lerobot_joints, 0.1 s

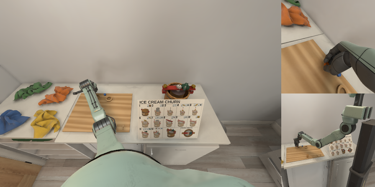R joints -6 43 57 -8 -64 14, 850 79 54, 0 0 -100, 99 -11 0, 9, tips 19 41 149, 31 68 150, 8 71 150, -13 49 71. Torso joints 723. Base. Head -25 49. Camera 101 -33 791, 60 -28 -75, -43 -90 0
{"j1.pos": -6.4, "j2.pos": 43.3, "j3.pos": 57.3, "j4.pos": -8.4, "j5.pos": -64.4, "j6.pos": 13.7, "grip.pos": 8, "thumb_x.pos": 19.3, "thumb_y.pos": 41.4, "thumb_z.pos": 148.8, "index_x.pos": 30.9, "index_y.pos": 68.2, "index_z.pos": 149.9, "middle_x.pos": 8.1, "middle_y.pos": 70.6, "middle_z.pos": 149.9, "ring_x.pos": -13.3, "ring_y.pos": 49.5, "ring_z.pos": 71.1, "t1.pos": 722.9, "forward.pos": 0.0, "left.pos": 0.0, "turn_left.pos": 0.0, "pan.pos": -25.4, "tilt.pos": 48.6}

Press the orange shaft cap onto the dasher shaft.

{"j1.pos": -3.6, "j2.pos": 40.0, "j3.pos": 66.9, "j4.pos": -8.5, "j5.pos": -71.1, "j6.pos": 11.9, "grip.pos": 0, "thumb_x.pos": 20.3, "thumb_y.pos": 50.9, "thumb_z.pos": 145.8, "index_x.pos": 29.9, "index_y.pos": 63.5, "index_z.pos": 148.1, "middle_x.pos": 8.1, "middle_y.pos": 66.6, "middle_z.pos": 147.9, "ring_x.pos": -13.3, "ring_y.pos": 50.1, "ring_z.pos": 68.8, "t1.pos": 722.8, "forward.pos": 0.0, "left.pos": 0.0, "turn_left.pos": 0.0, "pan.pos": -25.3, "tilt.pos": 48.6}
